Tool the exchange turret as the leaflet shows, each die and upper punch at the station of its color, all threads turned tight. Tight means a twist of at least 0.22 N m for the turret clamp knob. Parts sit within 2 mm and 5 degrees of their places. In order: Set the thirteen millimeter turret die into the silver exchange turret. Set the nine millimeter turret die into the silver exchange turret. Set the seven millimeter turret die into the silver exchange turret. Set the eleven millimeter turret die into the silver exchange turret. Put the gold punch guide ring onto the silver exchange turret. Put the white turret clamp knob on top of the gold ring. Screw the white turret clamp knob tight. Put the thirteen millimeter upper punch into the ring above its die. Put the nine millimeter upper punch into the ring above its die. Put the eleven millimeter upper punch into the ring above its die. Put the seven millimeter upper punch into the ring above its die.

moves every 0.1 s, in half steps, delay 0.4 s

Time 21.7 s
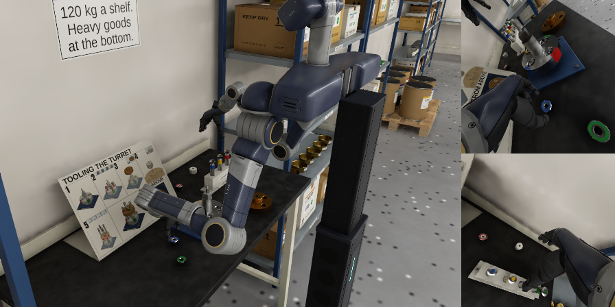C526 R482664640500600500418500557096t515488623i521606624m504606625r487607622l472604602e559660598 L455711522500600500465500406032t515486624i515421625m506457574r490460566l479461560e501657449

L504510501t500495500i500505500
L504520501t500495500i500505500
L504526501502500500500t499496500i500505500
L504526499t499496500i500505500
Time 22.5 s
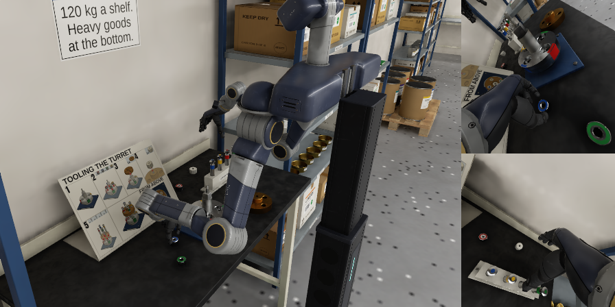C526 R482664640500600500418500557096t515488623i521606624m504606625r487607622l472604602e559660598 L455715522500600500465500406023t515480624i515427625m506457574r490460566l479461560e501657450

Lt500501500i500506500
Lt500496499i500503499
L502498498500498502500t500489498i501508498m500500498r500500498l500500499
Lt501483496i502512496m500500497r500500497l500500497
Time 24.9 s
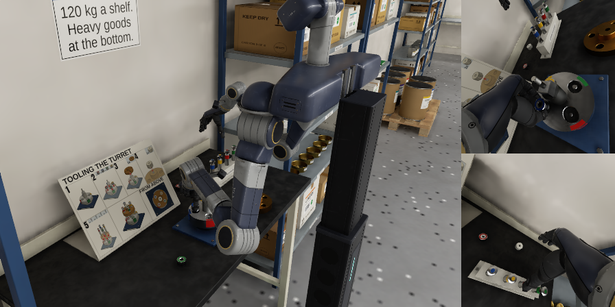C526 R483664640500600500418500557096t515488623i521606624m504606625r487607622l472604602e559661598 L472699549500600500517500402014t516475624i515436625m507455563r490458556l478459551e510663457

L502504498e493496495
L502506498e486494490
L502508500e484492491
L504508499e486492490
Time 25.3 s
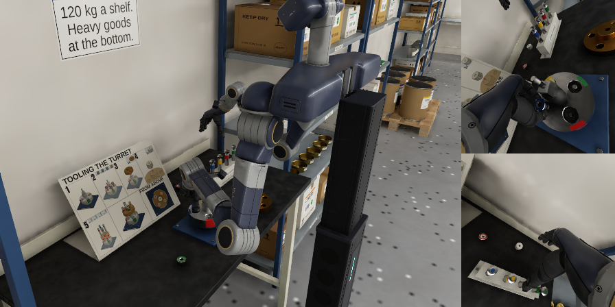C526 R483664641500600500418500557096t515488623i521606624m504606625r487607622l472604602e559661598 L472699549500600500517500402014t516475624i515436625m507455563r490458556l478459551e510663456

L504506499
L502504498
L502502498
L502500500
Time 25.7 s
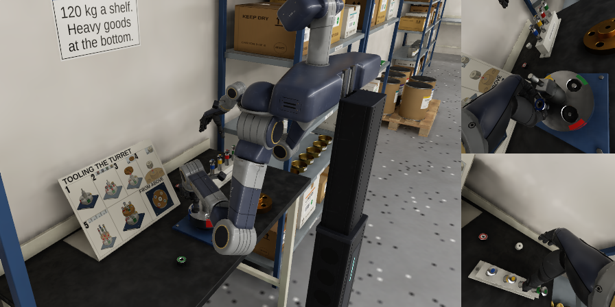C526 R483664640500600500418500557096t515488623i521606624m504606625r487607622l472604602e559661598 L472701549500600500517500402014t516475624i515436625m507455563r490458556l478459551e507661455

hold
hold
Rm500499500
Ri498500500m500485500r500492501l500499501
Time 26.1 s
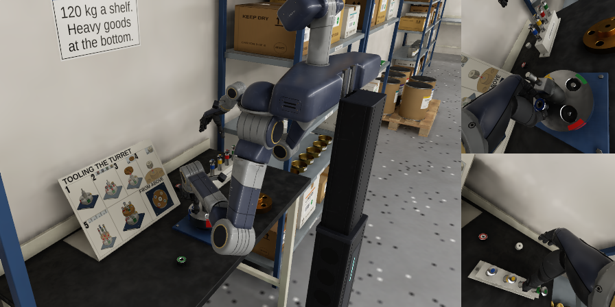C526 R483664640500600500418500557096t515488623i521606624m504606625r487607622l472604602e559661598 L472702549500600500517500402014t516475624i515436625m507455563r490458556l478459551e506661454

Ri496500500m500453485r500462496l502480507
Ri495500500m501445465r502437471l505448498
Rm502459453r502447450l507438471 Lt501483496r500499499
Ri498500500m502483465r502475452l505460452
Rl502487464
Rm501499495r501500492l500500483
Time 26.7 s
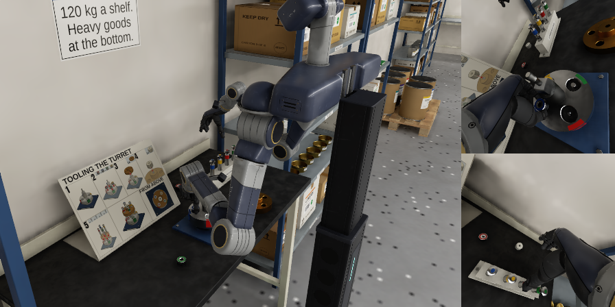C526 R483664640500600500418500557086t515488623i518605624m504572618r487580621l473591608e559661598 L472702549500600500517500402014t516475624i515436625m507455563r490458556l478459551e506661454

Rr501500498
R495506495502498500500t500508501i500492501m500500499r500500498l501501497 Lt500491498i501507498
R483518485506492497500t500512501i500489501 Lt500499500i500501500
R469530475511484494500t500513501i500488501 L502500500500498500500t500502500i500499500
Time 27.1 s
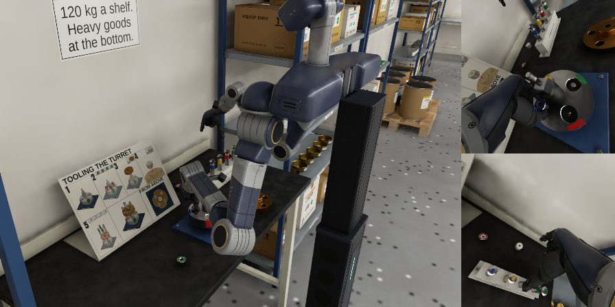C526 R483664640500600500418500557072t515488623i515605624m506544575r490540568l478538563e559661598 L472702549500600500517500402014t516475624i515436625m507455563r490457556l478459551e506661454

R459540467515480491500t500513500i500487500 Lt500503500i500497500
R452546462519476490500t500513500i500486500 L502492498t500503500i500496500
R452548460521474490500t500504500i500499500 L501478496500498500500t500505500i500492500m500500502r500501502l500501501
R454548460521472492500t500510500i500491500m500500499r500500499l500500499 L494458489500494500500t500503500m500500506r500503503l501502505
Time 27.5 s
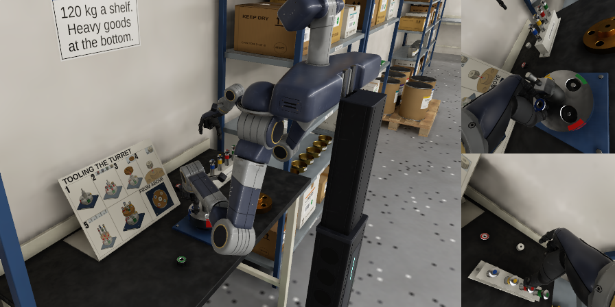C526 R480667639502600503416500554057t515497624i516596625m506544574r490540566l479539560e559661598 L472702549500600500518500402016t515476625i515435625m507455563r490457556l478459551e506661454

R456546461521472494500t500503500i500496500m499500500r501500500 L486440478500490500500t500501500m500502507r500502506
R459544463522472496500t500504500m500500501r500500501 L477428466500488500500m500501507r500501504
R459546465522472496500t500505500i500494500m500499500r500500501 L467422453500484500500m499500505l500500502
R461550464522472496500t501516498i501484498m500500497r500500497l500500498 L460420446500482500500r500500502l500500502
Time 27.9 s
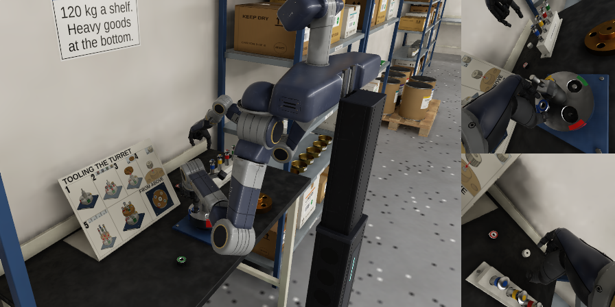C526 R468679630508598520406501535039t515510624i515585625m506544574r490540566l479539560e557661595 L471697548500600500520500402024t515481625i515428625m507456566r490459558l478460552e506661454

R463552466522472498500t500502500i500498500m500500499r500500499l500500501 L457420445500480500500m500500502r500500502
R465554466522472500500t500495500i500506500m500500501 L457422445498480500500r500500502l500500502
R468558467523472502500i499510501m500500502r500500502 L457422443498478500500m500500501r500500502
R472562469521474502500 L457422443500478500500r500500502l501500502
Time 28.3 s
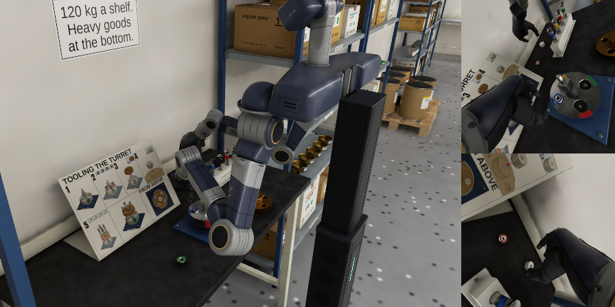C526 R460688624507593535401501517029t515516624i515576625m506543574r490540566l479539559e556661594 L465683541500600500530500405024t515481625i515426625m506457573r490460562l478461556e505659452

R477564474519476503500 L457422443500480500500r500500502
R484554479515480503500 L457424443500480500500
R494540487511488502500 L457424443500480500500
R499522494504494501500 L460426446500482500500
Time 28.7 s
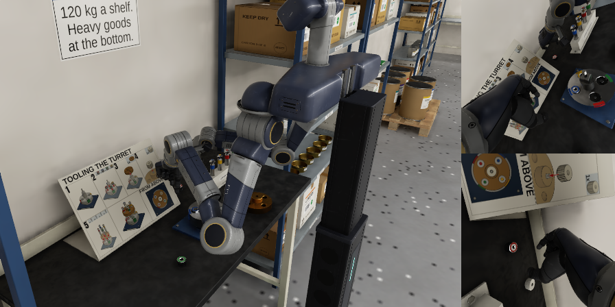C526 R451700617498586551400500496031t515515624i515578625m506543574r490540566l479539560e556662592 L455666528500600500545500411024t515481625i515426625m506457574r490460564l478461558e500656448

R502508498 L465432452498484500500
L473446462498488500500
L481462475500492500500e481468483
L491480485500496500500
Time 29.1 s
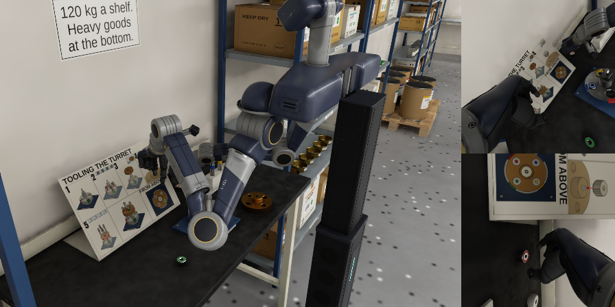C526 R448711613491580559401501484032t515514624i515579626m506543574r490540566l479539560e556662590 L445649515500600501558500418024t515481625i515426625m506457574r490460566l479461560e491648443

L499492494
hold
hold
hold
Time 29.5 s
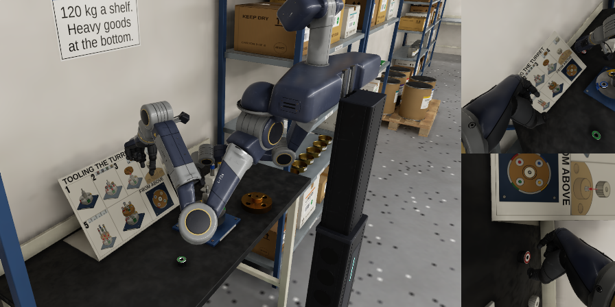C526 R447711613490580559401500483032t515514624i515579626m506543574r490540566l479539560e556662590 L439638508500600500564500423024t515481625i515426625m506457574r490460566l479461560e485638438

hold
R504498501
hold
R504498501
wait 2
R502510500502500502500t500505500i500496500 L502498500
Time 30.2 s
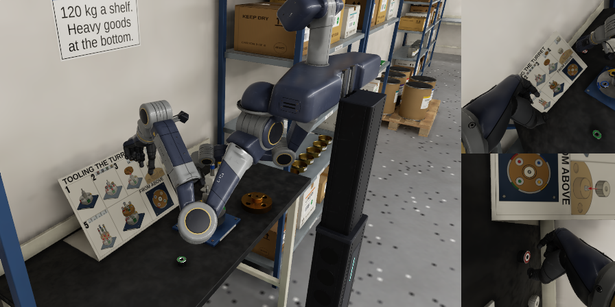C526 R448711614490580559401500483032t515514624i515579626m506543574r490540566l479539560e556662590 L439638508500600500564500423024t515481625i515426625m506457574r490460566l479461560e485638438

R504520499t500506500i500495500
R504526501t500506500i500495500
R502526502t500504500i500495500
R502520500t500504500i500495500 L504498501
R502512500i500495500
R502504500t500504500i500494500
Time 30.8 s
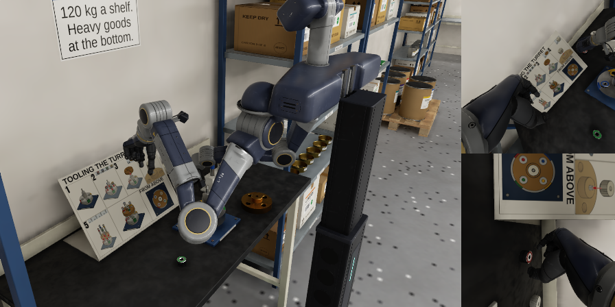C526 R448713613490580560401500483027t515518624i515576626m506543574r490540566l479539560e556663590 L439638507500600500564500423024t515481625i515426625m506457574r490460566l479461560e485638438

R504500501500498500500t500504500i500494500
Ri500494500
R502500502500498500500t499500500i500498500
Rt500506499i501492498m500500499r500500499l500500499
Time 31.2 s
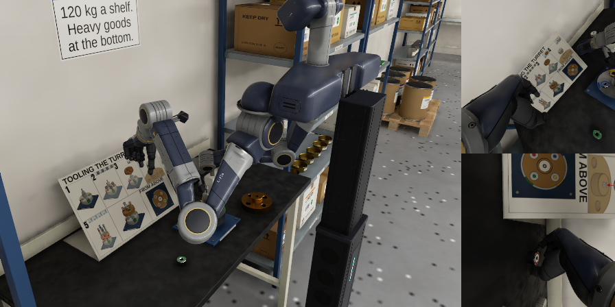C526 R448718614490580560401500483019t515523624i515570626m506543574r490540566l479539560e555662589 L439638508500600500564500423024t515481625i515426625m506457574r490460566l479461560e485638438

Rt501512497i502487496m500500497r500500497l500500497
R504498499500498502500t501516496i502484495l501500497
R504496499m500500497r500500497
R506488501500498500500t501516496i502484495m500500497r500500497l501501497
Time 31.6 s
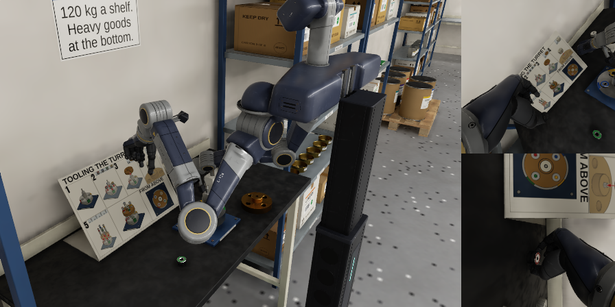C526 R448718614489580560402500482016t515524625i515567626m506543574r490540566l479539560e556662590 L439638508500600500564500423024t515481625i515426625m506457574r490460566l479461560e485638438

R508474501m500500497r500500497
R517456495500496500500m500500497r500500497l500500498
R530438486500494500500m500500497r500500497l500500498
R546428473500492500500
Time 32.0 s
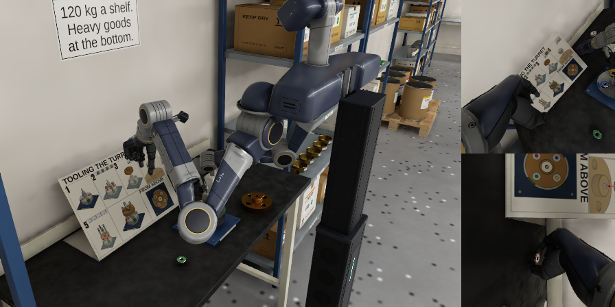C526 R448717614488579560402500480014t515526624i515565625m506544570r490540562l479540556e557663590 L439638508500600500564500423024t515481625i515426625m506457574r490460566l479461560e485638438

R558424459500492500500m500500497r500501498l500501498
R566428449500490500500
R569436443500490500500
R570444436500490500500m500501498r499501499l500501498
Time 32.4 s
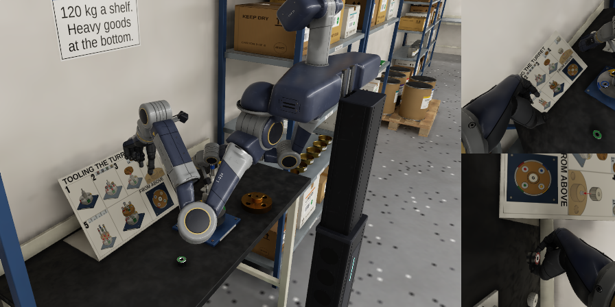C526 R452707612486579559403500477014t515526624i515565625m506544567r491540559l479540554e561664589 L439638508500600500564500423024t515481625i515426625m506457574r490460566l479461560e485638438

R569446430500488498500
R564446427502488498500
R559448422502488498500r500501499
R550448418500488498500
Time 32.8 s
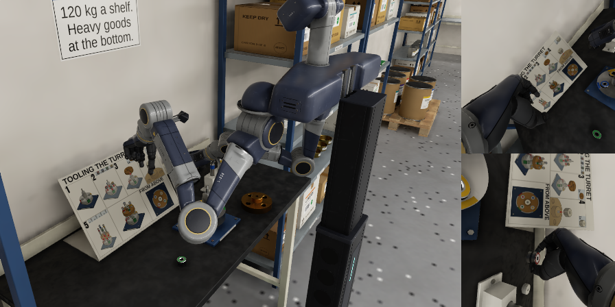C526 R468691598480580557405499469014t515526624i515565625m506544564r490541557l478541552e577669580 L439638507500600500564500423024t515481625i515426625m506457574r490460566l479461560e485638438

R541448413500488500500
R534448408500488500500
R525448406500488498500
R517450405500488498500
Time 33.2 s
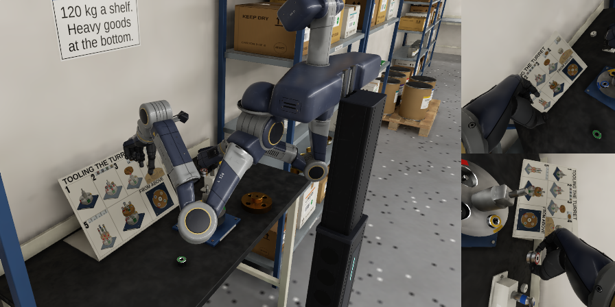C526 R479681583476580556408500461014t515526624i515565625m506545563r490542556l478542551e584670575 L439638508500600500564500423024t515481625i515426625m506457574r490460566l479461560e484638438

R511454402500488500500
R508468399500488500500e415486524
R508490401500488500500e427484511
R506534424498488500500
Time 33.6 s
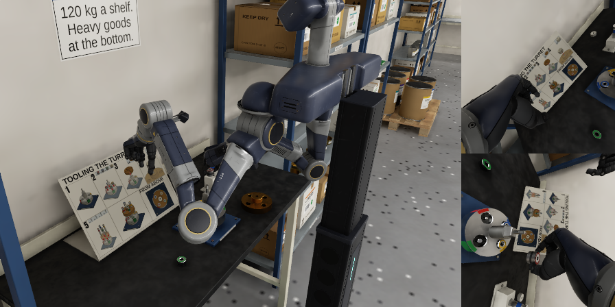C526 R485670563471580553412500452014t515526624i515565625m506545563r490542556l478542551e582670576 L439638508500600500564500423024t515481625i515426625m506457574r490460566l479461560e484638438

R503576451498488498500
R503598481500490500500
R503604504500490500500
R503598514498490500500
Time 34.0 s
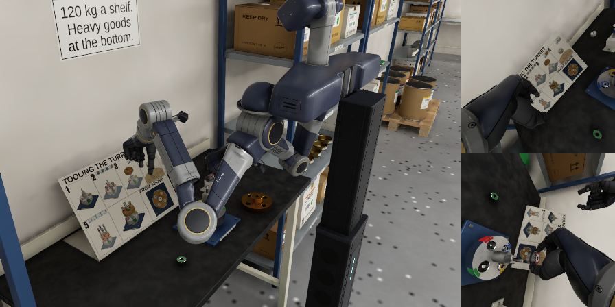C526 R486668540466580550417500444014t515526624i515565625m506545563r490542556l478542551e566667580 L439638507500600500564500423024t515481625i515426625m506457574r490460566l479461560e484638438

R503582516498492502500
R502558510
R501536506500498500500
R501518504
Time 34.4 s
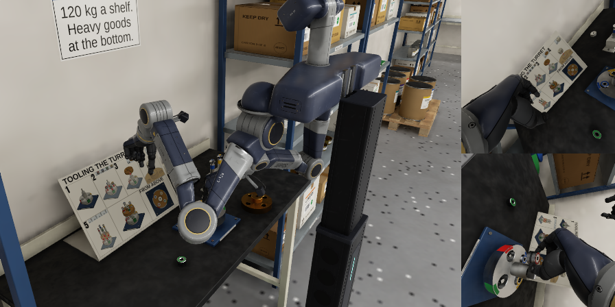C526 R486690539463580547422501438014t515526624i515565625m506545563r490542556l478542551e583670576 L439638508500600500564500423024t515481625i515426625m506457574r490460566l479461560e484638438

hold
hold
hold
R504500499
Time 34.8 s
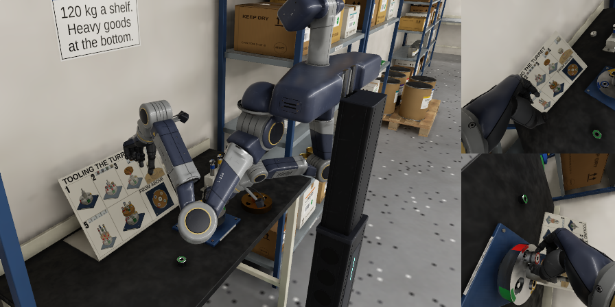C526 R485699540462580546423500436014t515526624i515565625m506545563r490542556l478542551e589670573 L439638507500600500564500423024t515481625i515426625m506457574r490460566l479461560e484638438

R506502497
R506504497
R504506499
R502508502
R502506502
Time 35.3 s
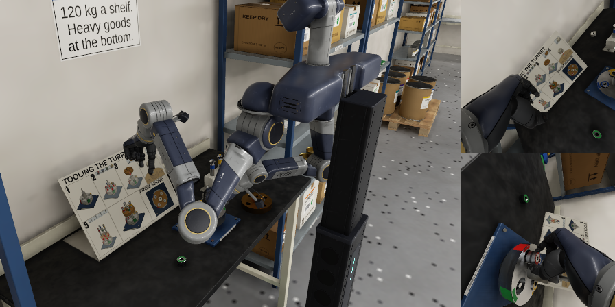C526 R485699540462580546423500436014t515526624i515565625m506545563r490542556l478542551e590670573 L439638508500600500564500423024t515481625i515426625m506457574r490460566l479461560e484638438

R504506501
R504508501
hold
Rt504516496r500501500
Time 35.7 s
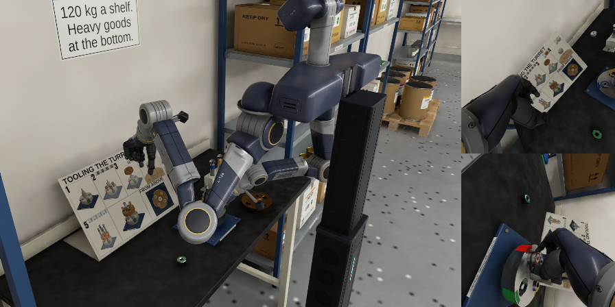C526 R485701540462580546423500436014t515526624i515565625m506545563r490542556l478542551e590670573 L439638508500600500564500423024t515481625i515426625m506457574r490460566l479461560e484638438

R502500502
hold
Rt501512497i501488497
Rt500504499i500496499
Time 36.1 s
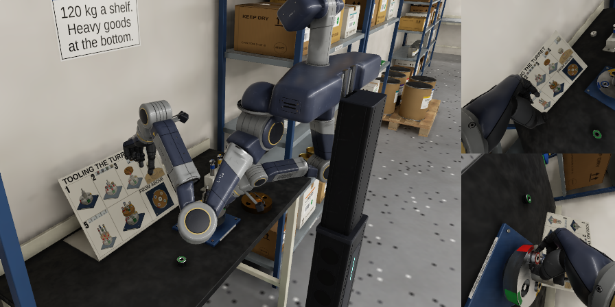C526 R486702539462580546423500436014t515526624i515565625m506545563r490542556l478542551e591670573 L439638507500600500564500423024t515481625i515426625m506457574r490460566l479461560e484638438

Rt500499500i500501500
Rt500498500i500502500
R502498500500502500500t500497500i500503500
R502488498498502500500t500496500i500504500
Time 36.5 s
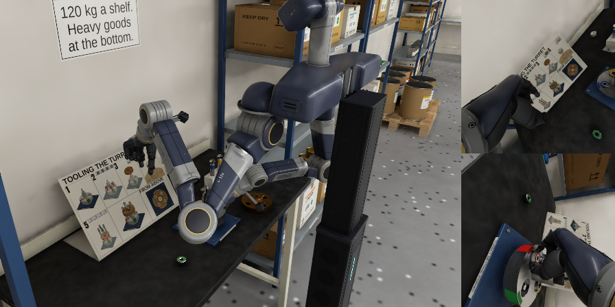C526 R486702540462580546423500436014t515526624i515565626m506545563r490543556l478542551e591670573 L439638508500600500564500423024t515481625i515426625m506457574r490460566l479461560e484638438

R501476492496502499500t500489500i500513500m500499505r500498503l500498504
R491472473491506494500t500492500i500511500m500498507r500499503l500499503
R479476453486510490500i500507500m500498507r500498506l501498506
R470488438481514485500m500500506l501499503
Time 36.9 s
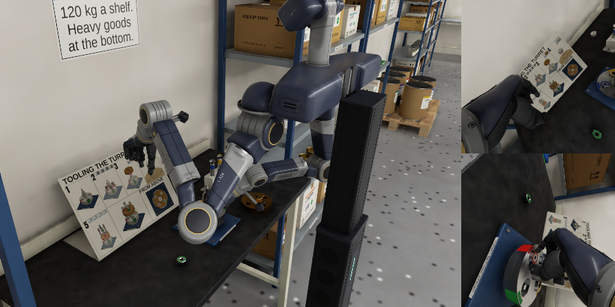C526 R485701539462580546422500437019t515523624i515569626m506545563r490543556l478542551e590670573 L439638508500600500564500423024t515481625i515426625m506457574r490460566l479461560e484638438

R465500433477516484500t500499500m500501504r500500502l500500502
R465504433475518484500m500501503r500500502l500500502
R468508435475518484500r500500502
R468510437473518487500
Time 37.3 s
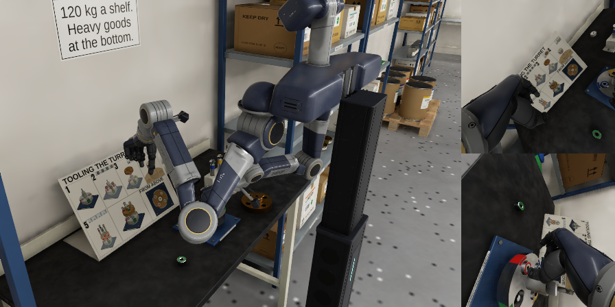C526 R483697532469586542419500441031t515515624i515579626m506542570r490541561l479540555e577669578 L439638508500600500564500423024t515481625i515426625m506457574r490460566l479461560e484638438

R468514439472516489500r500500502l500500502
R468518439472516489500
R468522439474516489500
R469528445476516492500
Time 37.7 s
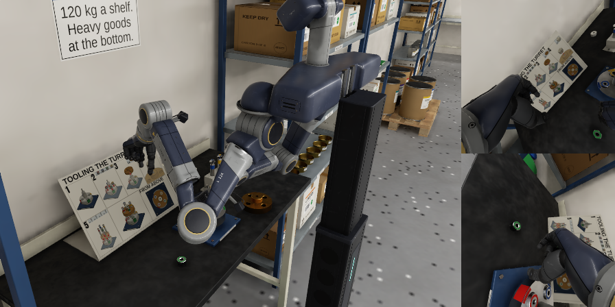C526 R475699517486595529412501453032t515514624i515580626m506543574r490541564l479539558e554664577 L439638507500600500564500423024t515481625i515426625m506457574r490460566l479461560e484638438

R475532454479514494500
R487530472483508497500
R496524489490504500500
R500514498
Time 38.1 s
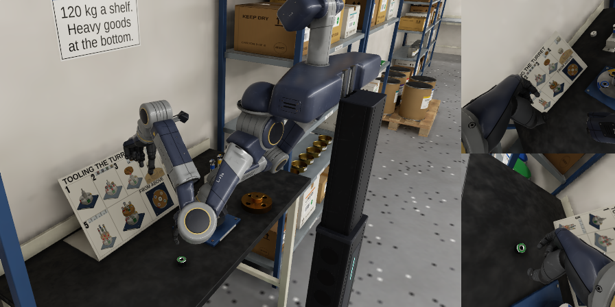C526 R467705501498600509406501466032t515514624i515580626m506543574r490541566l478539560e542657568 L439638508500600500564500423024t515481625i515426625m506457574r490460566l479461560e484638438

R502504502498502500500
hold
hold
R502510500500498500500t500504500i500495499
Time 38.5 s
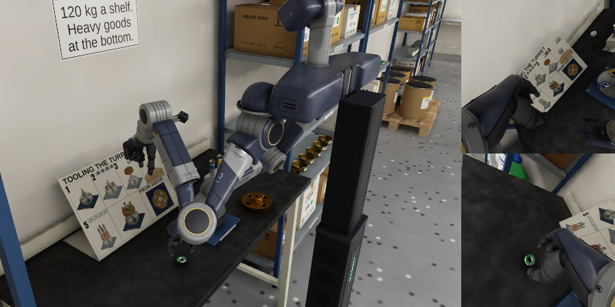C526 R465710497500600501405500470032t515514624i515580626m506543574r490541566l478539560e541656565 L439638507500600500564500423024t515481625i515426625m506457574r490460566l479461560e484638438

R502522500t500505500
R504528499t500505500i500495500
R504526499t500504500i500496500
R502520500500500502500t500504500i500496500
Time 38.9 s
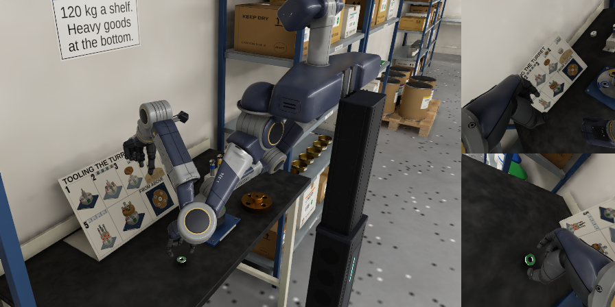C526 R465711497500600500404500471032t515514624i515579626m506543574r490541566l478539560e541657565 L439638508500600500564500423024t515481625i515426625m506457574r490460566l479461560e484638438

R502514502i500495500
Rt500504500
Rt500504500i500496500
R502498500500502500500t500504500i500495500
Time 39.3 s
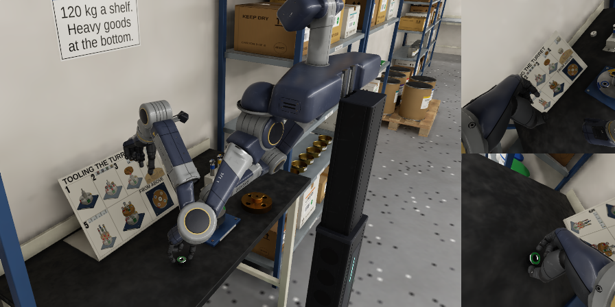C526 R465717496500600500405500470023t515520624i515573625m506543574r490541566l478539560e541657564 L439638508500600500564500423024t515481625i515426625m506457574r490460566l479461560e484638438

Rt500504500
Rt500499500i500495500
Rt500503499i500497499
R502498502500502500500t501509498i502491498m500500498r500500498l501500498
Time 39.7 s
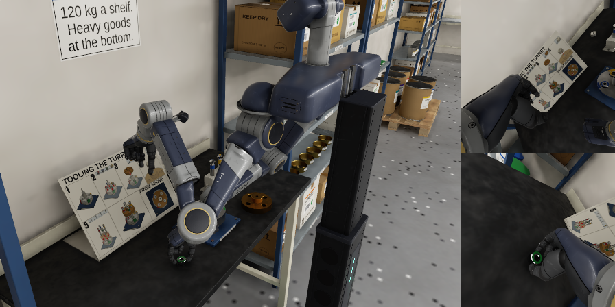C526 R465718496500600500404500470016t515525624i515568625m506543574r490541566l478539560e541657564 L439638508500600500564500423024t515481625i515426625m506457574r490460566l479461560e484638438

Rt501516496i502487496m500500497r500500497
R504488501500504500500t501516496i502486496m500500497l501500497
R509476502498506500500t501516496i502485496m500500497r500500497
R521462512500510502500m500500497r500500497l501500498
R537452524500518500500m500500497l500500498
R556446537500526500500t502516496i502485495m500500497r500500497l500500498
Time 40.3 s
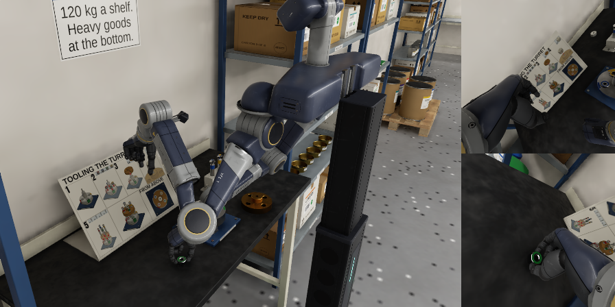C526 R464718497500600500404500472014t515526624i516565625m506544572r490541564l479539558e541657564 L439638508500600500564500423024t515481625i515426625m506457574r490460566l479461560e484638438

R569446546500532500500
R577450553502536500500m500500497r500501497l500501498
R577454555502536500500
R569456556502536498500
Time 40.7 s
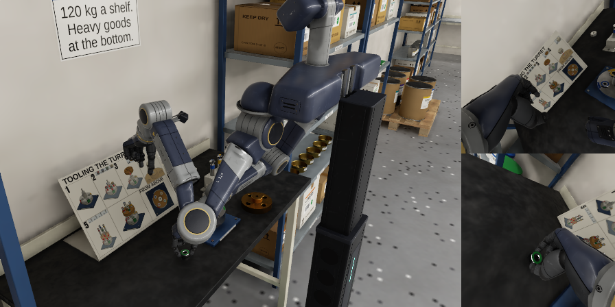C526 R469711499500600500402500480013t515526624i516565626m507544568r490541561l479539555e545659566 L439638507500600500564500423024t515481625i515426625m506457574r490460566l479461560e484638438

R562458562502538498500m500501498r499501498l500501498
R551456568502538500500
R542456574502536500500
R533456577502536498500
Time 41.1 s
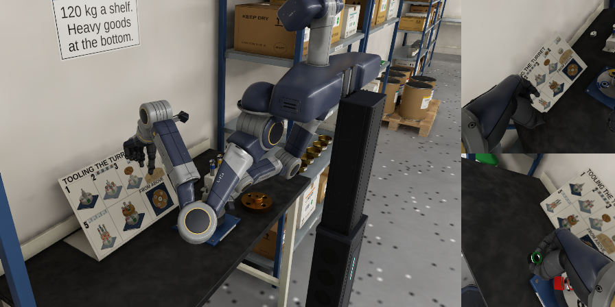C526 R486699511499600499400499508013t515526624i516565625m507544565r490541557l479540553e561666571 L439638508500600500564500423024t515481625i515426625m506457574r490460566l479461560e484638438

R523458581502538498500
R514462587502538498500
R505470593502538500500
R494502589502536500500
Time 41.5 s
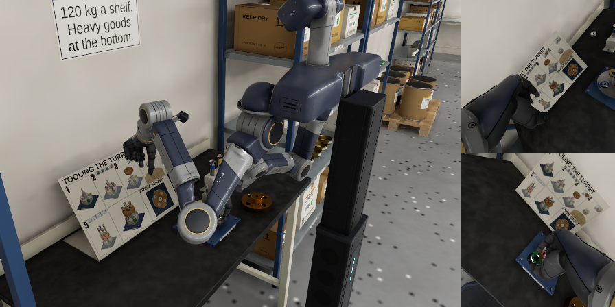C526 R495690524499600499405499532014t515526624i515565625m507545563r490542556l478541551e567668573 L439638507500600500564500423024t515481625i515426625m506457574r490460566l479461560e484638438

R486538578500534500500
R483562550500530500500
R486566521502524500500
R491552506502516500500
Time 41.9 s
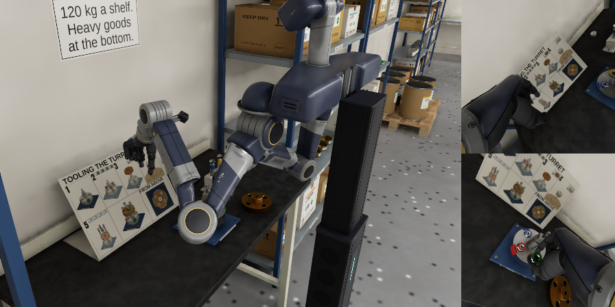C526 R498682543500600500418500557014t515526624i515565625m507545563r490542556l478541551e571669574 L439638508500600500564500423024t515481625i515426625m506457574r490460566l479461560e484638438

R496532501500508502500
R500514500
R502502500500500500500
hold
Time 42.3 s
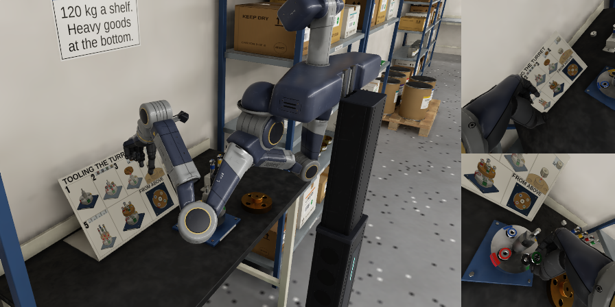C526 R494694554500600500433501574014t515526624i515565625m507545563r490542556l478541551e574669574 L439638508500600500564500423024t515481625i515426625m506457574r490460566l479461560e484638438

hold
R504500499
R504502499
R504506499
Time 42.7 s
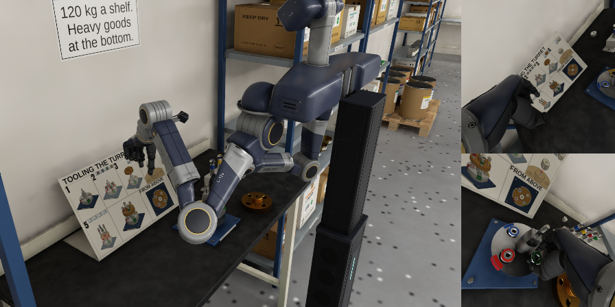C526 R493698554500600500436500577014t515526624i515565625m507545563r490542556l478541551e574669574 L439638508500600500564500423024t515481625i515426625m506457574r490460566l479461560e484638438

R504508499
R504508501
R502508502
R502508500
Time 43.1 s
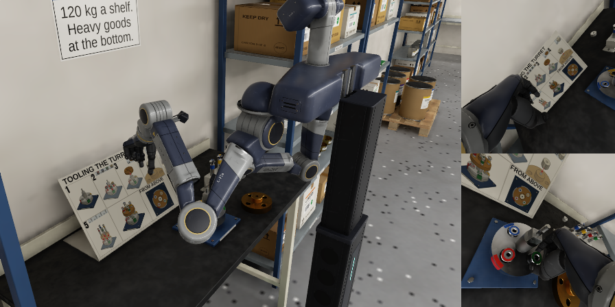C526 R493699554500600500436500577014t515526624i515565625m507545563r490542556l478541551e574669574 L439638508500600500564500423024t515481625i515426625m506457574r490460566l479461560e484638438

R502506500
hold
Rt503516496i502486496r500501500l500501500
hold
